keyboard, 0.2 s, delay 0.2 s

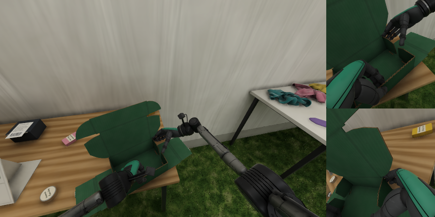R -32 543 381, -65 43 -63, -58 27 77, 96, tips 15 -12 123, 21 108 123, 4 105 125, -13 106 122, -28 104 103. L -82 557 225, 32 95 0, 25 -8 -96, 0, tips 18 -39 123, 22 -52 124, 6 -49 124, -12 -45 120, -27 -50 109. Base. Head -2 36. Camera 1398, 0 63 78, 100 0 0

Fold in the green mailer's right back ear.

R> a2 r1 s2 i1 e2 index 0 -1 0
